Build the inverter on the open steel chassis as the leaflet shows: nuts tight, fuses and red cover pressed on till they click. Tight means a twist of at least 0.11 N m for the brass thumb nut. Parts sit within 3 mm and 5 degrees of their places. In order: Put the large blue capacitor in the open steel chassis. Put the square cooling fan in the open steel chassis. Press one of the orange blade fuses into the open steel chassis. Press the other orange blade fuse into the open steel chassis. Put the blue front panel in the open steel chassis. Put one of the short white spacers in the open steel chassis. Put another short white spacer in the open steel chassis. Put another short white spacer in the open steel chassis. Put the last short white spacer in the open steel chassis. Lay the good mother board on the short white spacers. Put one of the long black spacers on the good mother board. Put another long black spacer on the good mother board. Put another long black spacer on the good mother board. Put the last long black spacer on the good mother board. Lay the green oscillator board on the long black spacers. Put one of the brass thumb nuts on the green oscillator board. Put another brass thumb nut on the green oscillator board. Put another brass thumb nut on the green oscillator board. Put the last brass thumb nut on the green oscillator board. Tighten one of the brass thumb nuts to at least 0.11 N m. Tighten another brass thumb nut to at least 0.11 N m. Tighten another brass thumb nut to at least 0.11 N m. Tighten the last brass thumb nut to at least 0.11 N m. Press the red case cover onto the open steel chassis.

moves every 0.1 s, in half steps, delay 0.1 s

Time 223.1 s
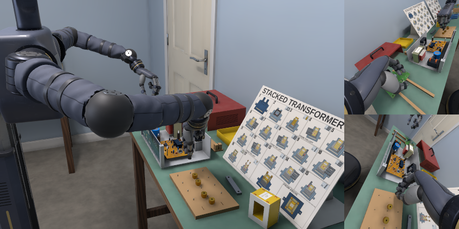C521 R510616478500600499492501600003t515537624i524554626m506555625r490542558l478541552e469550392 L471606598502592460405514527026t514474624i523433625m506433625r490460566l479461559e373543638

R429488592e528486536
R435490583e528490538
R453500559e523498534
R474510533
R488508514
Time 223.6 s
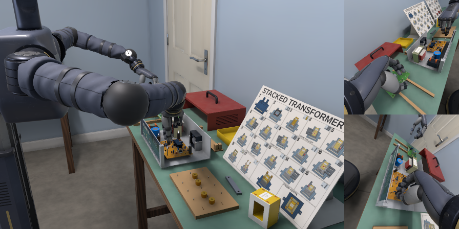C521 R494614499500600499492501600003t515537624i524554626m506555625r490542558l478541552e476548401 L471606598502592460405514527026t514474624i523433625m506433625r490460566l479461559e373543638

hold
hold
hold
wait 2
Rt500506498r500501499
hold
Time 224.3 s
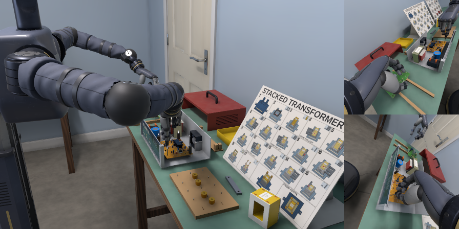C521 R493615500500600500492500600003t515537624i524554626m506555625r490542558l478541552e477549403 L471606598502592460405514527026t514474624i523433625m506433625r490460566l479461559e373543638

hold
R501502496505500503500
R501504494511500505500
R501504494513500505500
R503504497511500505500
